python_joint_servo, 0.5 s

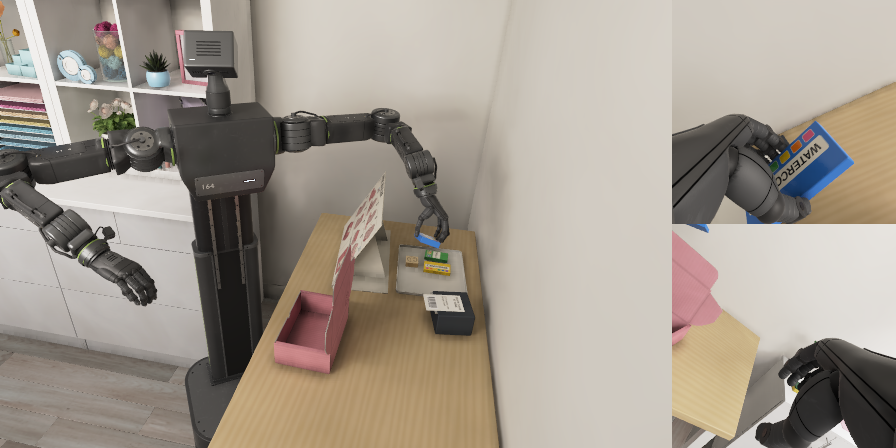R joints 47 88 -56 121 106 -28 -26, 462 -268 337, 24 23 -94, 66 67 33, 50, tips 13 8 104, 18 70 105, 4 71 105, -10 71 102, -23 72 91. L joints 98 98 -102 112 72 -63 86, 438 471 317, 18 -44 -88, -52 -80 29, 47, tips 12 -10 104, 18 -70 105, 3 -70 105, -11 -71 103, -23 -66 92. Torso joints 862. Base. Camera 1341 -203 979, -79 35 -50, 39 92 3
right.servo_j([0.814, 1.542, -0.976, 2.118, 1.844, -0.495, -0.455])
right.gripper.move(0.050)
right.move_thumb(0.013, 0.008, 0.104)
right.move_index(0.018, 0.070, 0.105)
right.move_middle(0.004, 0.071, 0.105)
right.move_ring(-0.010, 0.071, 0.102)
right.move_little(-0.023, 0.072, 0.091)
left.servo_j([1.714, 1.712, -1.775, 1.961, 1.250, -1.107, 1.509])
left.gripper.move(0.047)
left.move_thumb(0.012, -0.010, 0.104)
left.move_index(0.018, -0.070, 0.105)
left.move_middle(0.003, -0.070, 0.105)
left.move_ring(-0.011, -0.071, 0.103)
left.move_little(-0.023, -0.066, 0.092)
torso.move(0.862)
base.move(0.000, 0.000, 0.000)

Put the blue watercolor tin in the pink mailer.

right.servo_j([0.812, 1.542, -0.977, 2.118, 1.844, -0.492, -0.456])
right.gripper.move(0.049)
left.servo_j([1.737, 1.537, -1.639, 2.187, 1.445, -1.135, 1.162])
left.gripper.move(0.033)
left.move_thumb(0.013, -0.026, 0.102)
left.move_index(0.018, -0.061, 0.105)
left.move_middle(0.003, -0.066, 0.104)
left.move_ring(-0.011, -0.068, 0.102)
left.move_little(-0.023, -0.067, 0.092)
